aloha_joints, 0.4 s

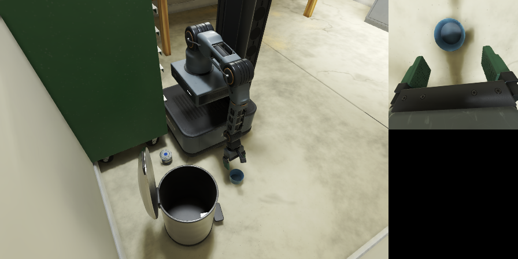R joints -90 85 94 -4 -16 1, 57 416 151, -2 30 -95, 100 5 0, 94. Torso joints 109. Camera 575 895 1198, -31 -57 -76, -88 47 1
[-1.569, 1.481, 1.637, -0.065, -0.286, 0.016, 1.00, 0.109]

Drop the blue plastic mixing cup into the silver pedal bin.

[-1.609, 1.633, 1.509, 0.005, -0.385, -0.012, 1.00, 0.109]
